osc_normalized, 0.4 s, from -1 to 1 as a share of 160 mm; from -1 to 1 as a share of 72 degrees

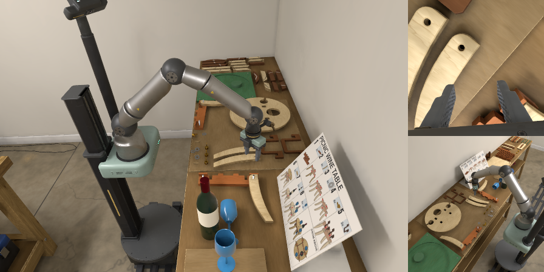R 620 -57 79, 1 2 -100, 68 -73 -1, 52. Base. Camera 501 -976 929, -8 78 -62, 100 4 -8

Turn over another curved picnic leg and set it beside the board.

[0.014, 0.571, -0.038, -0.012, 0.014, -0.501, 0.06, 0.000, 0.000, 0.000]
